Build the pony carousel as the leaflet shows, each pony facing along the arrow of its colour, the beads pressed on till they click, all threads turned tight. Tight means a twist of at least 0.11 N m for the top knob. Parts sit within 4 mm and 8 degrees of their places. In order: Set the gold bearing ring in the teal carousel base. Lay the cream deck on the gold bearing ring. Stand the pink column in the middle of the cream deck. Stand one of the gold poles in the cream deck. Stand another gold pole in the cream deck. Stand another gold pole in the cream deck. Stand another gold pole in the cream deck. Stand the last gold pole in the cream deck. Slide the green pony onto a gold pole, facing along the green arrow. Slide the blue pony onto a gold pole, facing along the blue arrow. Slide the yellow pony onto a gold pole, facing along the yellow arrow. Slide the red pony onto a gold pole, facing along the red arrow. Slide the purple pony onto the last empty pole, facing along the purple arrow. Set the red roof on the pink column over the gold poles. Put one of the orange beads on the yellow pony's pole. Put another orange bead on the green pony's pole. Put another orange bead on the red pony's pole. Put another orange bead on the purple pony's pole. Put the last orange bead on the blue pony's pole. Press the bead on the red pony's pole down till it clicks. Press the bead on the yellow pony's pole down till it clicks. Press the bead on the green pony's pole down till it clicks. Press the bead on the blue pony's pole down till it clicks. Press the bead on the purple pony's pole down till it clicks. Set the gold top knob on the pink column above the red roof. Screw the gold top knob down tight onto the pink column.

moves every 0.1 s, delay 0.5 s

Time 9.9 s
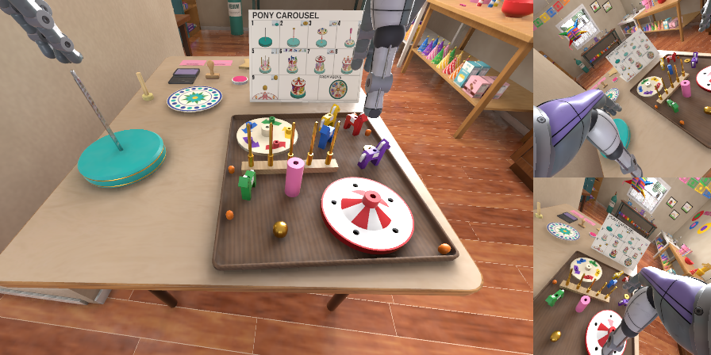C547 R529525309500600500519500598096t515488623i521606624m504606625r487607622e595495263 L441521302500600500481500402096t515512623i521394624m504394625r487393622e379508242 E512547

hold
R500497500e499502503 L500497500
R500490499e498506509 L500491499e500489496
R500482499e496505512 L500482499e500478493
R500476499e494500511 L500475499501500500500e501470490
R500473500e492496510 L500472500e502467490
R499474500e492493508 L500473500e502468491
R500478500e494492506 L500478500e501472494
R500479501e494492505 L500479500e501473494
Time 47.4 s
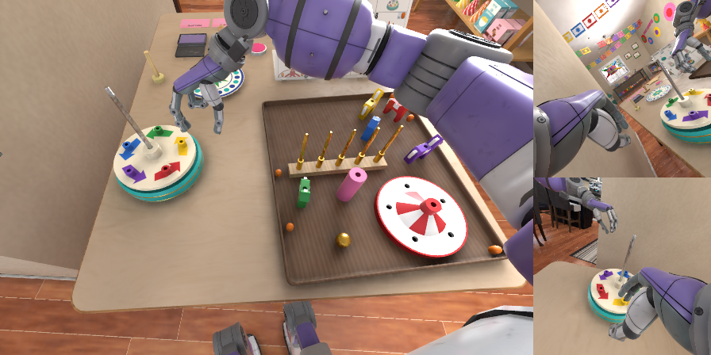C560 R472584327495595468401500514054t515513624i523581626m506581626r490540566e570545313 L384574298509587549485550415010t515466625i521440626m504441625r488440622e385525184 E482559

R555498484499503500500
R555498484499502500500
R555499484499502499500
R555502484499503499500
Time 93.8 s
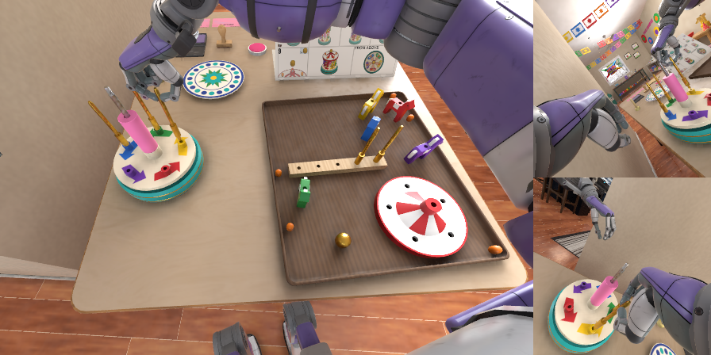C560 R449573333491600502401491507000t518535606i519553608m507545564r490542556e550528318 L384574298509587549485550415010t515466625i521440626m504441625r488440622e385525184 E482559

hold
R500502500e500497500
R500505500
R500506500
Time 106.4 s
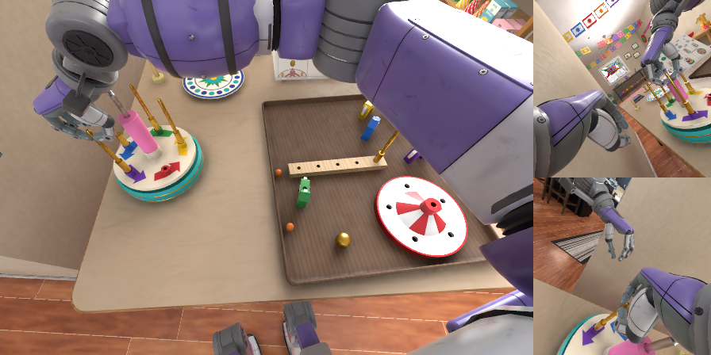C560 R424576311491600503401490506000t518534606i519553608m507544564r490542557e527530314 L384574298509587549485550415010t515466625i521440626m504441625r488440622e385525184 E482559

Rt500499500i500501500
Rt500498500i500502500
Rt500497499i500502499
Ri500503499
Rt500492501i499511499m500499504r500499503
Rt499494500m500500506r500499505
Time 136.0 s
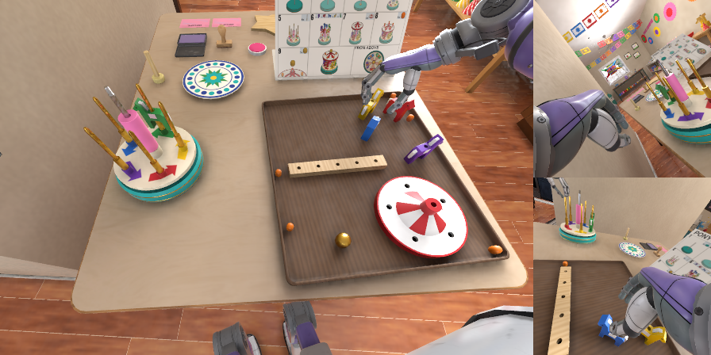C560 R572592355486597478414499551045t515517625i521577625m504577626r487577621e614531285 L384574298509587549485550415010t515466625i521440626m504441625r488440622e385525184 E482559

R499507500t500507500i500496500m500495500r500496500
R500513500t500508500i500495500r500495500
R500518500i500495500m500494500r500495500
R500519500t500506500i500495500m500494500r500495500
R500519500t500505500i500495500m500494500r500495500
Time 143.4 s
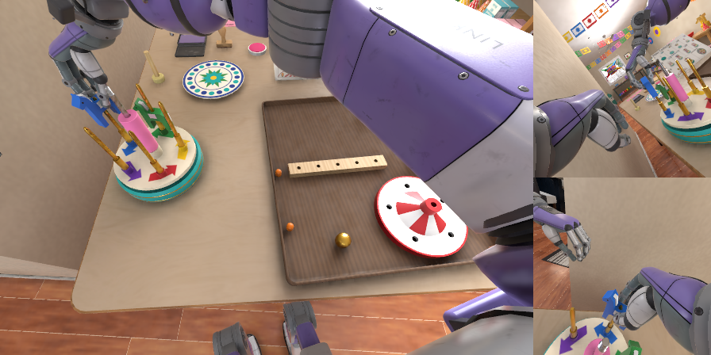C560 R418574332492597475404499526015t515532625i521563625m504561625r487559622e513527309 L384574298509587549485550415010t515466625i521440626m504441625r488440622e385525184 E482559

hold
hold
Rt499516495i500491497m500496499
R500499500t500505498i500497499m500499499r500499500
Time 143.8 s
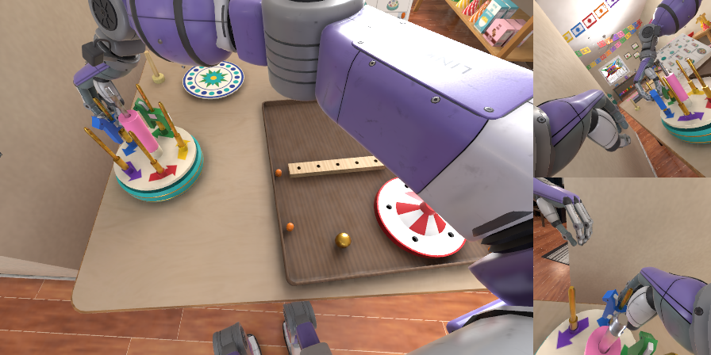C560 R418586332492597475404499526015t515532625i521563625m504561625r487559622e512533308 L384574298509587549485550415010t515466625i521440626m504441625r488440622e385525184 E482559

Rt500499500i500501500m500501500r500501500
Rt500499500i500502500r500502500
Rt500499500i500502500m500502500r500502500
Rt500498500i500502500m500503500r500503500
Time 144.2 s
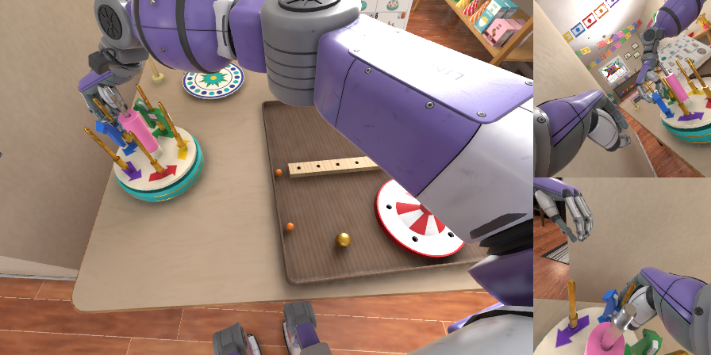C560 R418587332492597476404499526015t515532625i521563625m504561626r487559622e512533308 L384574298509587549485550415010t515466625i521440626m504441625r488440622e385525184 E482559

Rt500494500i500505500m500506500r500507500
Rt500493500i500506500m500507500r500509500
Rt500495500i500503500
Rm500502500
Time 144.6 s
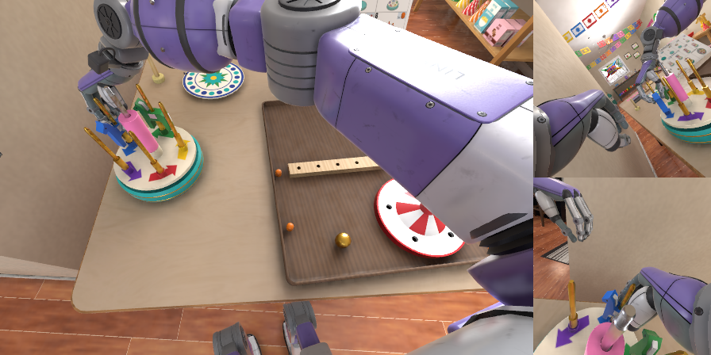C560 R418587332492597476404499526019t515530625i521565625m504563626r487561622e512533308 L384574298509587549485550415010t515466625i521440626m504441625r488440622e385525184 E482559

hold
R500495500t500497500i500504500m500503500r500504500
R500484500t500494500i500507500m500506500r500507500
R500473501
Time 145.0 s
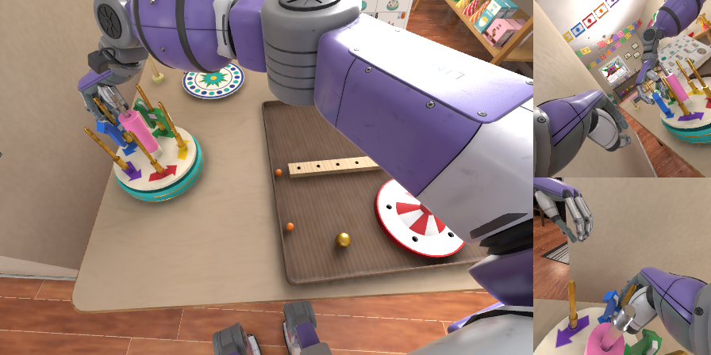C560 R418587332492597476404499526032t515523625i521571625m504570625r487570622e512533308 L384574298509587549485550415010t515466625i521440626m504441625r488440622e385525184 E482559

R500467500
R504464501
R511460503e513473506
R523464506500502500500e527473511
R538474510500503500500
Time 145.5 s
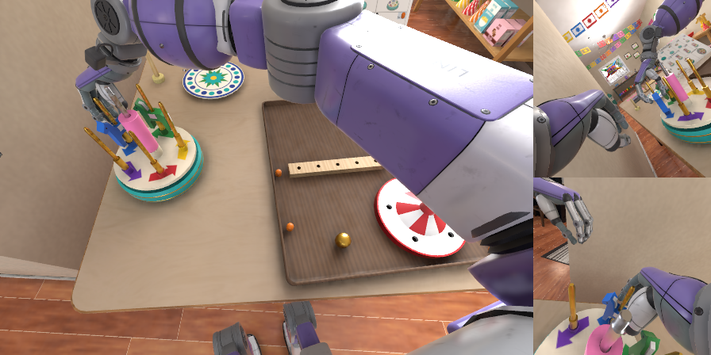C560 R418583332492597476404499526041t515519625i521575625m504575626r487576622e513530308 L384574298509587549485550415010t515466625i521440626m504441625r488440622e385525184 E482559

R549488512499504500500
R554496514499504500500
R554502514499504500500e552496509
R554506514499504499500
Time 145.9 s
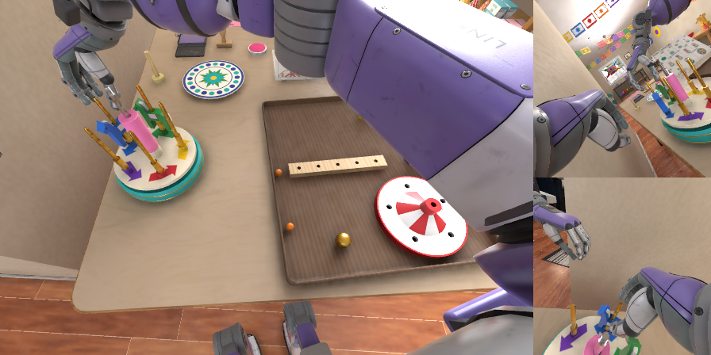C560 R422567333492597476404499527045t515517625i521577625m504577626r487578622e519520311 L384574298509587549485550415010t515466625i521440626m504441625r488440622e385525184 E482559

R553509513500504499500
R553512513500504499500
R553512514499504500500
R553511514499504500500e542506494
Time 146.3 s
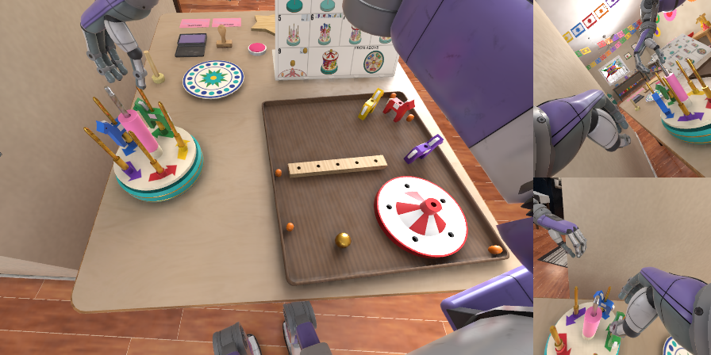C560 R441563338490597476405498532045t515517625i521577625m504577626r487578622e541517317 L384574298509587549485550415010t515466625i521440626m504441625r488440622e385525184 E482559

R552512514500504499500e540503491
R553512514500504499500
R552512513499504500500
R553512513499504500500
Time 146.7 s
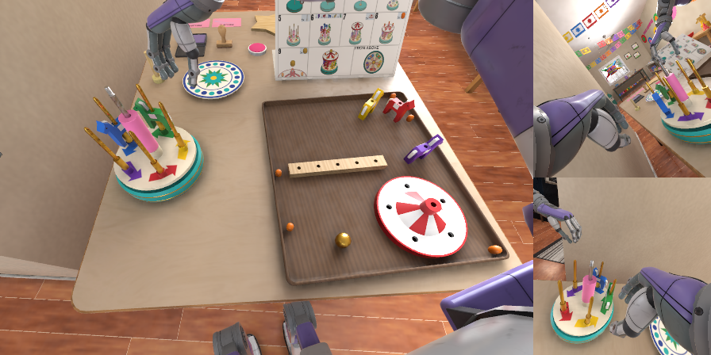C560 R463566345489597477408499538045t515517625i521577625m504577626r487578622e562519317 L384574298509587549485550415010t515466625i521440626m504441625r488440622e385525184 E482559

R552511513500504500500e531505486
R552511514500504499500
R552511514500504499500
R553512514499504500500
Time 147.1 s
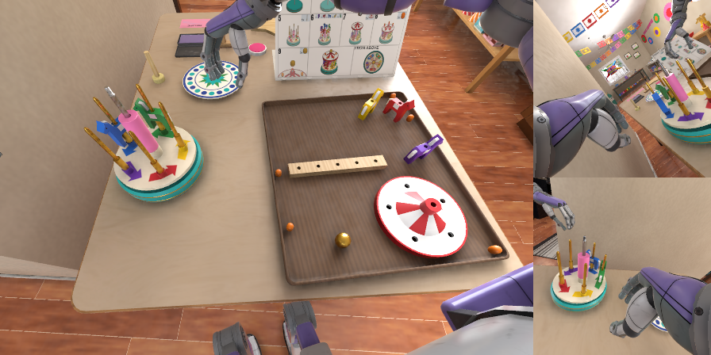C560 R485571351488597478410499544045t515517625i521577625m504577626r487578622e578522313 L384574298509587549485550415010t515466625i521440626m504441625r488440622e385525184 E482559

R553511513500504500500
R554512514500504500500
R553512513500504499500e516503488
R552511514500504499500e513502489
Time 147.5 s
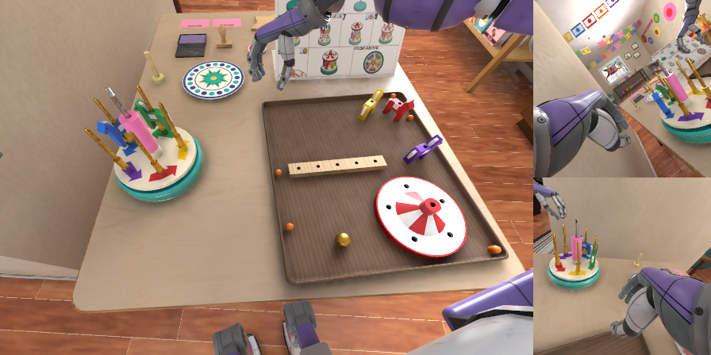C560 R507576357487597478413499549045t515517625i521577625m504577626r487578622e591525307 L384575298509587549485550415010t515466625i521440626m504441625r488440622e385525184 E482559

R551510513500504500500e510503492
R553511514500504500500
R553513513499504499500
R553512514500505499500
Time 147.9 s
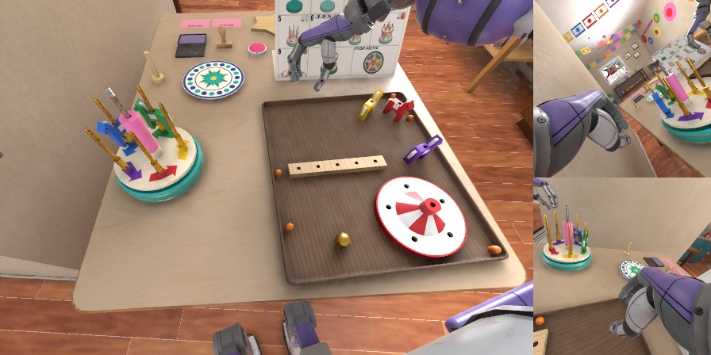C560 R529581363485597479416499554045t515517625i521577625m504577626r487578622e599528301 L384575298509587549485550415010t515466625i521440626m504441625r488440622e385526184 E482559

R551511513500504500500
R548511512500504500500
R539512510500503499500
R525514507500502499500
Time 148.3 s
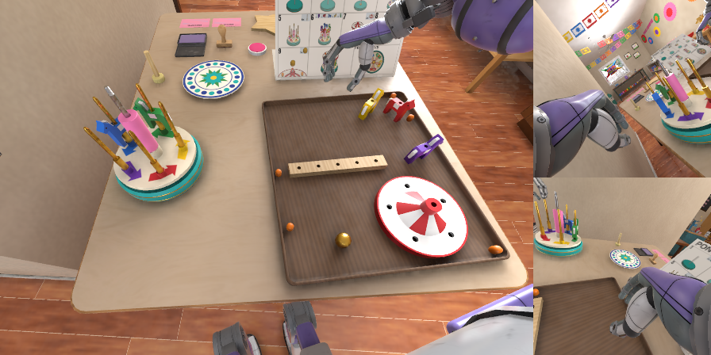C560 R551585369484597480419499559045t515517625i521577625m504577626r487578622e603530297 L384574298509587549485550415010t515466625i521440626m504441625r488440622e385525184 E482559

R512514504
R504508501
R501502500
hold
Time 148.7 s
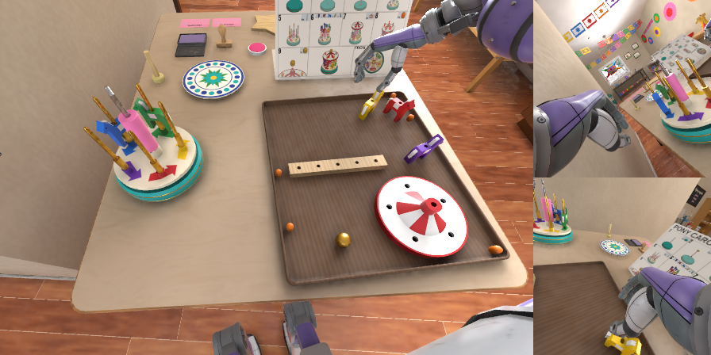C560 R571590374483597480423499564045t515517625i521577625m504577626r487578622e601533299 L384574298509587549485550415010t515466625i521440626m504441625r488440622e385525184 E482559

hold
R500506501t500508500i500495500m500494500r501495500
R500513501
R500519500t500507500i500495500m500494500r500494500
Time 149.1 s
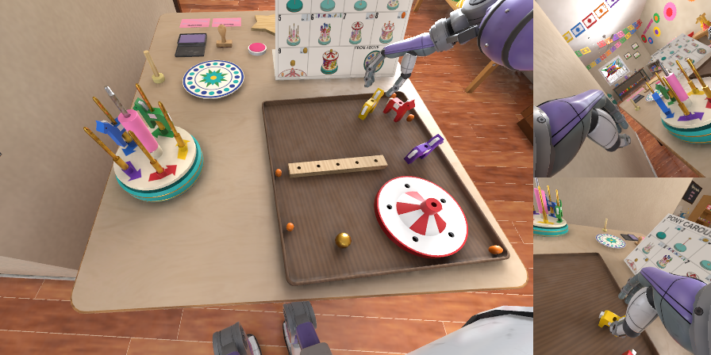C560 R576594375483597480423500564045t515517625i521577625m504577626r487578622e599535300 L384574298509587549485550415010t515466625i521440626m504441625r488440622e385525184 E482559

R500520500t500506500i500495500m500494500r500495500e493506503
R500519500t500505500i500495500m500494500r500495500
R500515500t500505500i500495500m500494500r500494500
R500511500t500505500i500495500m500494500r500494500
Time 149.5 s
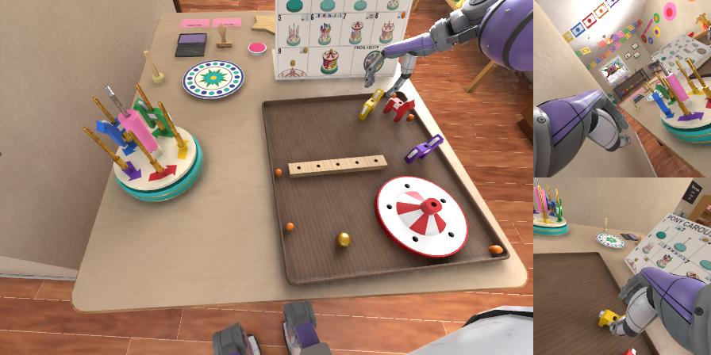C560 R576596376483597480424500564038t515521625i521574625m504573626r488575622e598536301 L384574298509587549485550415010t515466625i521440626m504441625r488440622e385525184 E482559

R500507500t500505500i500495500m500494500r500494500
R500504500t500501499i500495500m500497499r500494500
Rt500503499i500499500r500494500
Rt501511497i500496499m501497499
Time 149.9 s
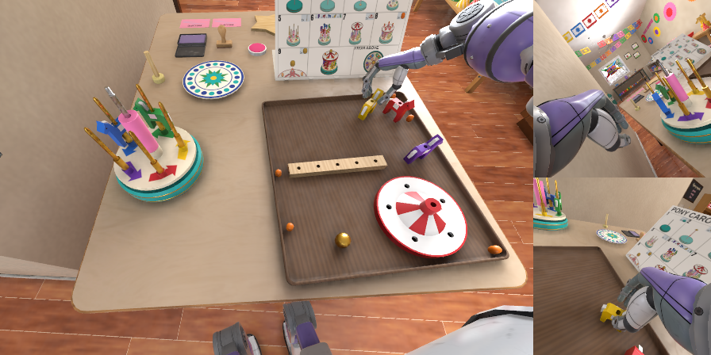C560 R577604376484597480424500564023t515529625i521568625m504566626r488568622e595540302 L384574298509587549485550415010t515466625i521440626m504441625r488440622e385525184 E482559

Rt502519494i499493497m501495498
Rt502524491i499489496m500493497r500496498
R500500500t501522492m500493497r500495498
R500498500i500488496
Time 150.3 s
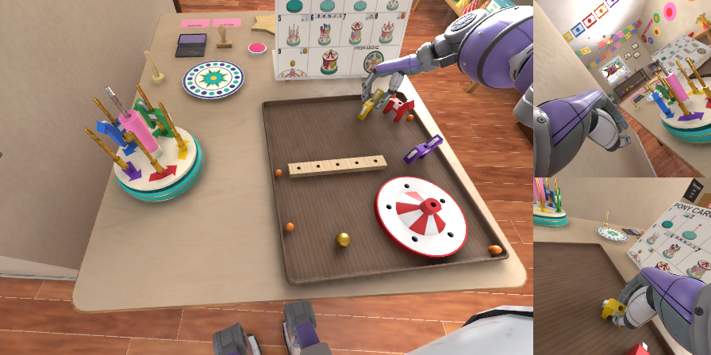C560 R576606376483597480424500564017t515530625i521563626m504561626r488560622e594541303 L384574298509587549485550415010t515466625i521440626m504441625r488440622e385525184 E482559

R500495500r501497499
R500492500r501497499
R500490500
R500489500
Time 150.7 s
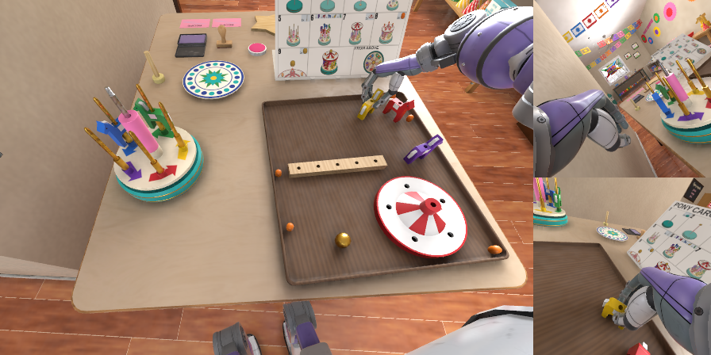C560 R576607376484597480424500564015t516533624i520564625m504561625r487558622e594541303 L384574298509587549485550415010t515466625i521440626m504441625r488440622e385525184 E482559

R500488500
R500492500
R500496500
hold
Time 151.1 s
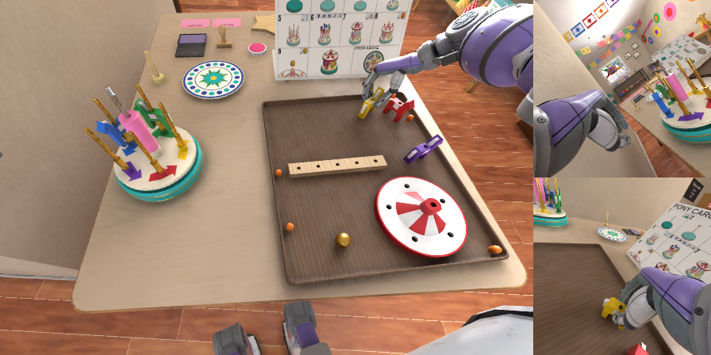C560 R576604375484597480424500564015t516533624i521564625m504561625r488558622e596539302 L384574298509587549485550415010t515466625i521440626m504441625r488440622e385525184 E482559

Rt499521492
R498500499
R489496496500498500500
R479492493500495500500
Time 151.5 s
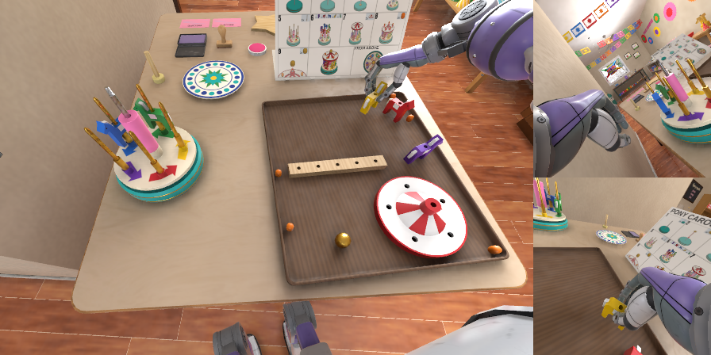C560 R576601376484597480424500564015t516533624i521564625m504561625r488558622e597538301 L384574298509587549485550415010t515466625i521440626m504441625r488440622e385525184 E482559

R466487489500491500500
R458484486500489500500e506489497
R453482485500489501500e503488499
R451482483500488501500
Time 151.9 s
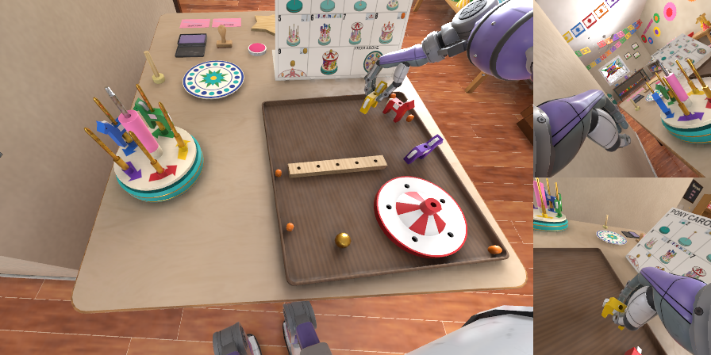C560 R575600375484597480423500564015t516533624i521564625m504561625r488558622e598537300 L384574298509587549485550415010t515466625i521440626m504441625r488440622e385525184 E482559

R449481483500487501500
R449481483500487500500
R450481483500488500500
R450481483500488501500e487492511
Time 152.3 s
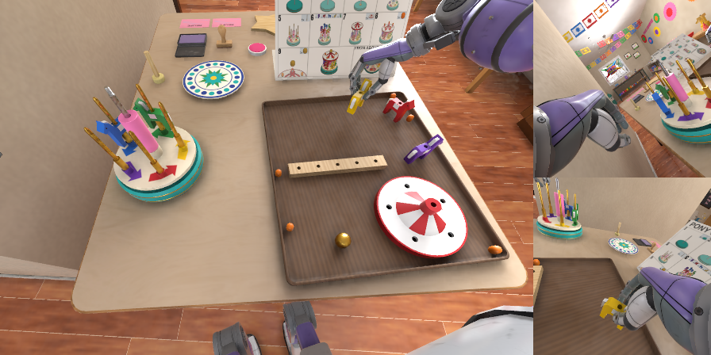C560 R559594369487597478415500552015t516533624i521563625m504562625r488557621e600533299 L384574298509587549485550415010t515466625i521440626m504441625r488440622e385525184 E482559

R450482482500488501500e484491513
R449481483500487500500t501519493m501491496e480492514
R449481483500487500500e476493516
R450482483500488501500e475493515
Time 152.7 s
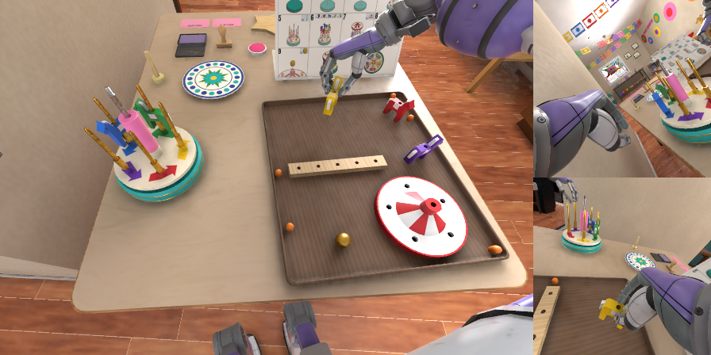C560 R538586362491597477407500536015t514534624i521563625m504563626r488555621e598531302 L384574298509587549485550415010t515466625i521440626m504441625r488440622e385525184 E482559

R450482483500488501500
R451481483500488501500
R451482483500488500500
R449481483500488500500e463491513
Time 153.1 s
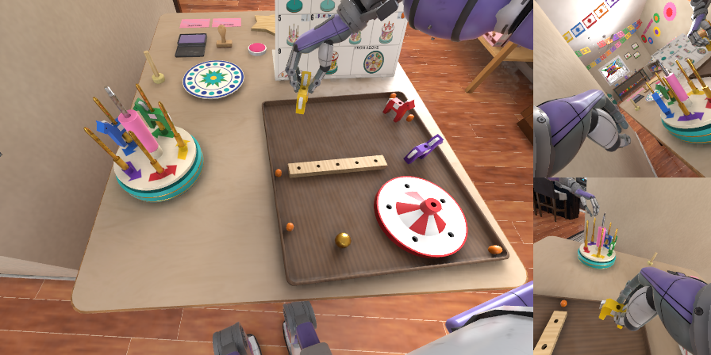C560 R518578354495597476402500519015t514533624i521563625m504563626r488555621e590527307 L384574298509587549485550415010t515466625i521440626m504441625r488440622e385525184 E482559

R450482483500488500500t502519493m500490496e458490513
R449481482500487501500e455490511
R450481483500488501500e455491507
R450481483500488501500e449491506
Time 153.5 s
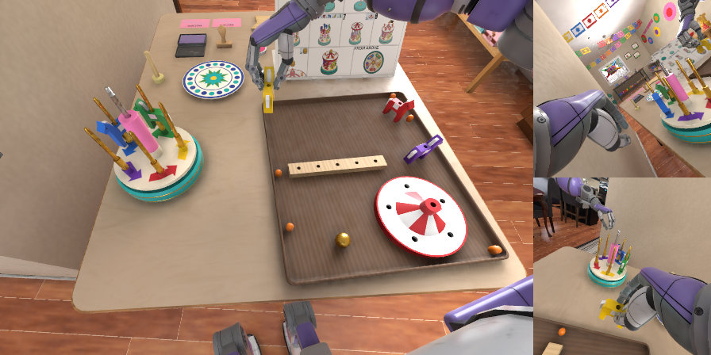C560 R497571347499597475400499501015t514533624i521563625m504563626r488555621e577525313 L384574298509587549485550415010t515466625i521440626m504441625r488440622e385525184 E482559

R450483483500488500500e446492502
R450486482500488500500e445495498
R455493484501489501500e450497495
R462503486500491501500
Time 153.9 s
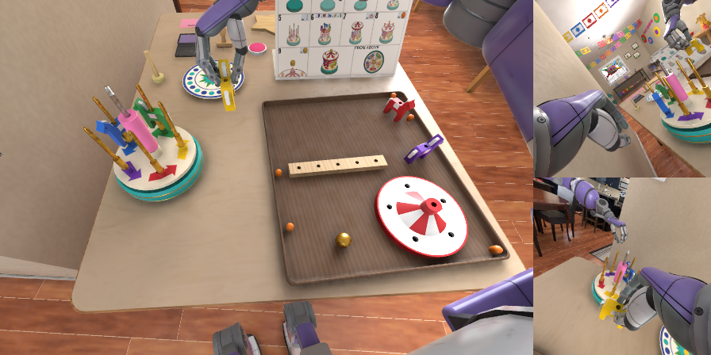C560 R476563339503597475401499483015t514533624i521563625m504563626r488555621e559521317 L384574298509587549485550415010t515466625i521440626m504441625r488440622e385525184 E482559

R477513492500494500500t503519493
R491518498
R499514501
hold
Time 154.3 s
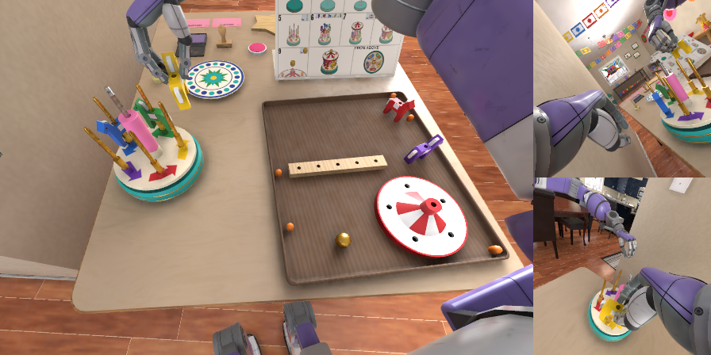C560 R456557332507597476406498467015t514533624i521563625m504563626r488555621e537518316 L384574298509587549485550415010t515466625i521440626m504441625r488440622e385525184 E482559

hold
hold
R500499501500504500500
R500499502499507501500
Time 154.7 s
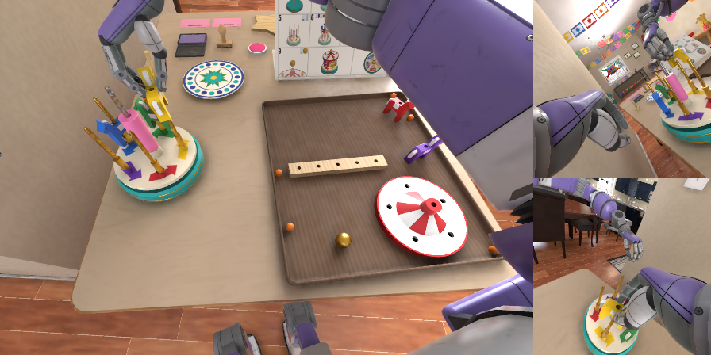C560 R450563330508597476408499462015t515533624i521563625m504562626r488555621e529521315 L384574298509587549485550415010t515466625i521440626m504441625r488440622e385525184 E482559

R500499503499508501500
R500499503499507500500
hold
hold
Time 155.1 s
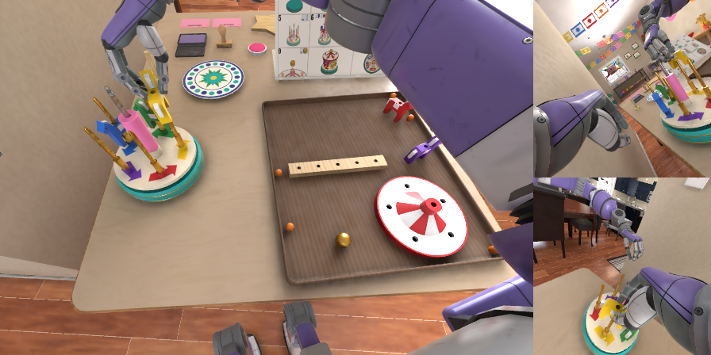C560 R450563330508597476407499463015t515533624i521563625m504562626r488555621e530522315 L384574298509587549485550415010t515466625i521440626m504441625r488440622e385525184 E482559

hold
R501503500500501501500
R501506501499502502500
R501509501499502502500
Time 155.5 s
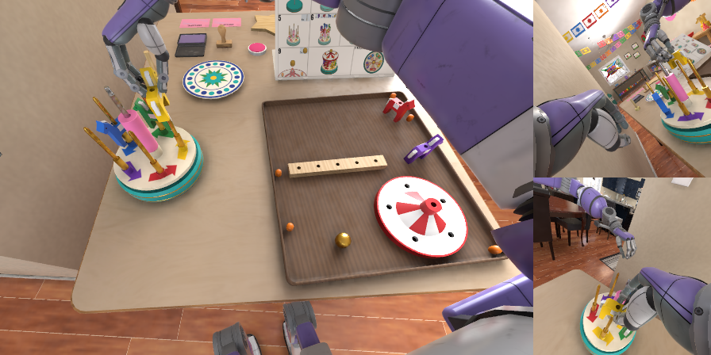C560 R450562331505597474404498472015t515533624i521563625m504562626r488555621e533522316 L384574298509587549485550415010t515466625i521440626m504441625r488440622e385525184 E482559

R500511500
R500513500
R500516500e501505500
R501524500e499509501
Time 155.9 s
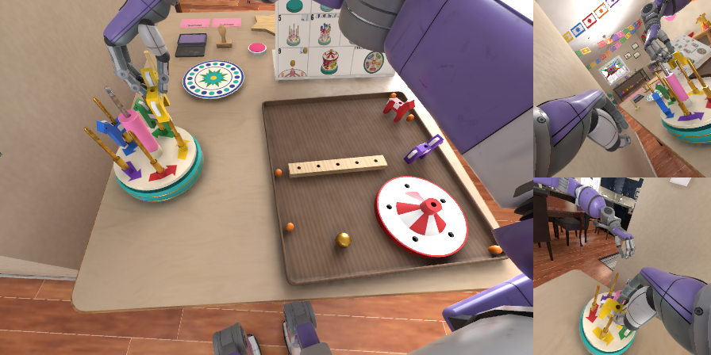C560 R450564331503596474404496474015t515533624i521563625m504562626r488555621e534523316 L384574298509587549485550415010t515466625i521440626m504441625r488440622e385525184 E482559

R500531500e501514499
R500534500
R500531500
R500523500
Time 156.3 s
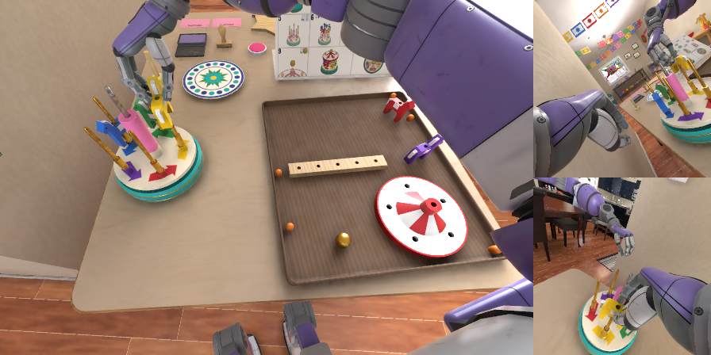C560 R450569331502596473403495474015t515533624i521563625m504562626r488555621e535525316 L384574298509587549485550415010t515466625i521440626m504441625r488440622e385525184 E482559

R500516500
R500508500
hold
hold
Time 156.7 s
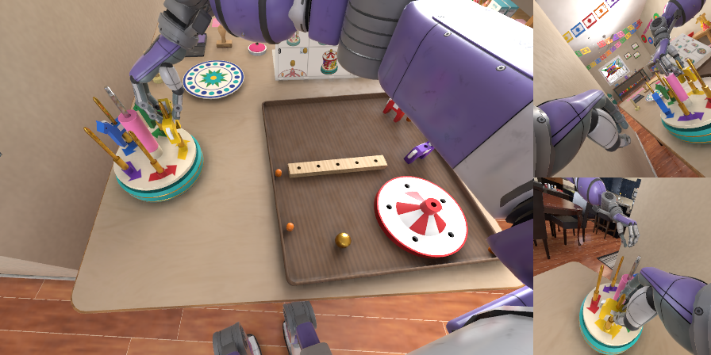C560 R450582331503596473403495474015t515533624i521563625m504562626r488555621e535532316 L384574298509587549485550415010t515466625i521440626m504441625r488440622e385525184 E482559

Rt502514496i499491497m500493497
R500499500t501505499i500497499m500497499
Rt500499500i500501500m500501500r500501500
Rm500502500r500502500
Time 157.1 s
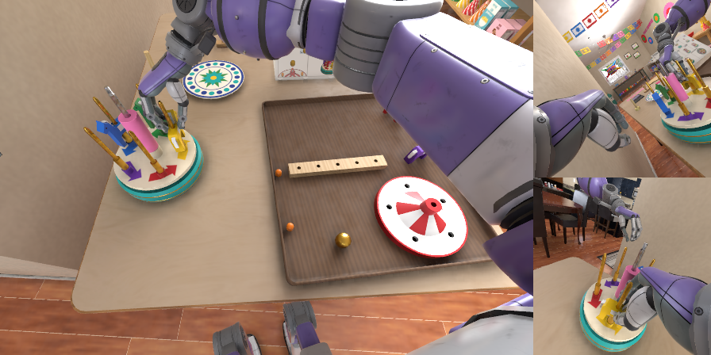C560 R450586331502596473403495474015t515533624i521563625m504562626r488555621e534534316 L384574298509587549485550415010t515466625i521440626m504441625r488440622e385525184 E482559

Rt500499500i500502500m500502500r500503500
Rt500498500i500502500m500502500r500503500
Rt500494500i500506500m500506500r500507500
Rt500493500i500506500r500510501
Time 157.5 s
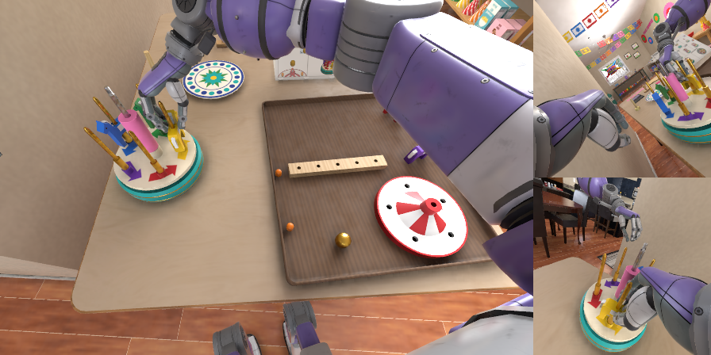C560 R450586331502596474403495474017t515532624i521564625m504563626r488555621e534534316 L384574298509587549485550415010t515466625i521440626m504441625r488440622e385525184 E482559

Ri500503500r500511501
hold
R500494500t500496500i500502500m500503499r500506500
R500483500t500493500i500506500m500507499r500508500
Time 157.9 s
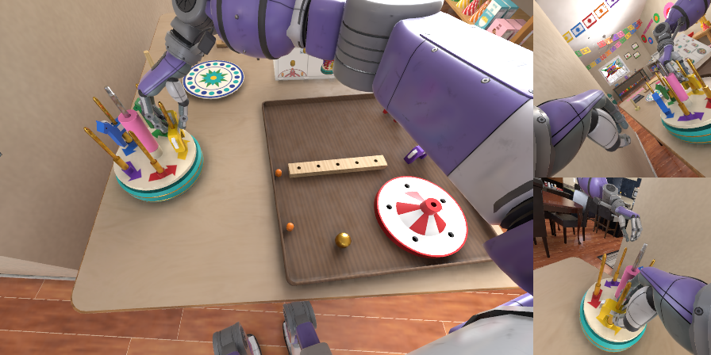C560 R450586331502596474403495474024t515529624i521568625m504567626r488560621e534534316 L384574298509587549485550415010t515466625i521440626m504441625r488440622e385525184 E482559

R500472500m500506500
R500466500e501479502
R506463501500503500500
R519463505500510500500
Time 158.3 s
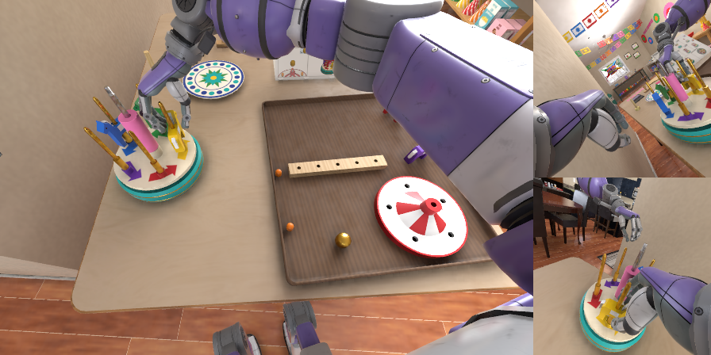C560 R450585331502596473403495474033t515523624i521571625m504571626r488571622e534534316 L384574298509587549485550415010t515466625i521440626m504441625r488440622e385525184 E482559

R534470510500518500500
R548485513500525499500e565483500
R554500514499528499500e571488493
R556507515499530500500e570492487
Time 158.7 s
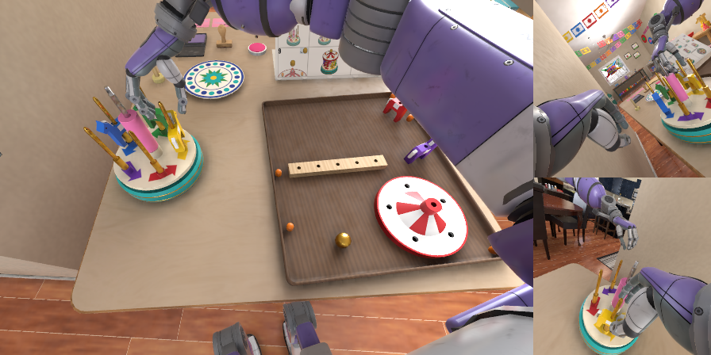C560 R451572331502596474403495476045t515517624i521577625m504577625r488577622e537526317 L384574298509587549485550415010t515466625i521440626m504441625r488440622e385525184 E482559

R557511515499530500500e565494482
R556511514500530500500e558493478
R556511514500530499500e552494475
R556511514500530499500e547495473
